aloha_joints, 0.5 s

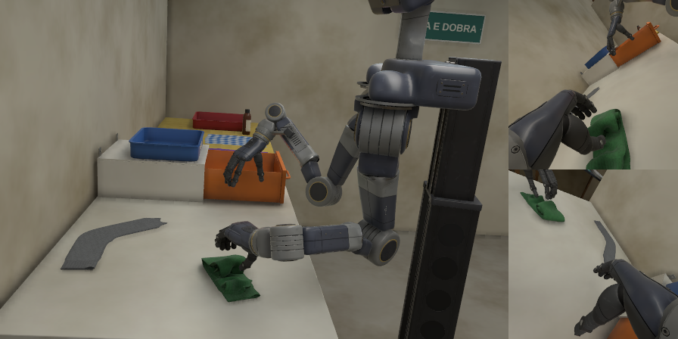R joints -4 28 28 105 25 -115 -59, 453 -216 932, 0 0 -100, 64 77 0, 96, tips 15 -12 123, 21 105 124, 4 106 126, -13 107 122, -28 104 102. L joints 82 -15 -34 111 60 -98 -84, 376 194 869, 36 -36 -86, -61 61 -51, 47, tips 15 -16 125, 21 -77 125, 4 -77 126, -12 -78 122, -28 -80 109. Torso joints 592. Base. Camera 147 1213 1374, 19 -95 -27, -97 -21 7
[1.439, -0.259, -0.597, 1.938, 1.047, -1.712, -1.467, 0.49, 0.015, -0.016, 0.125, 0.021, -0.077, 0.125, 0.004, -0.077, 0.126, -0.012, -0.078, 0.122, -0.028, -0.080, 0.109, -0.073, 0.481, 0.493, 1.831, 0.438, -2.010, -1.028, 1.00, 0.015, -0.012, 0.123, 0.021, 0.105, 0.124, 0.004, 0.106, 0.126, -0.013, 0.107, 0.122, -0.028, 0.104, 0.102, 0.592, 0.000, 0.000, 0.000]

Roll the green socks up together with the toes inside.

[1.041, 0.296, -0.968, 2.060, 0.664, -1.737, -0.541, 0.49, 0.015, -0.015, 0.125, 0.021, -0.077, 0.125, 0.004, -0.077, 0.126, -0.013, -0.077, 0.122, -0.028, -0.080, 0.109, -0.072, 0.482, 0.493, 1.830, 0.438, -2.010, -1.029, 1.00, 0.015, -0.013, 0.123, 0.021, 0.106, 0.125, 0.004, 0.106, 0.125, -0.013, 0.106, 0.122, -0.028, 0.105, 0.102, 0.592, 0.000, 0.000, 0.000]
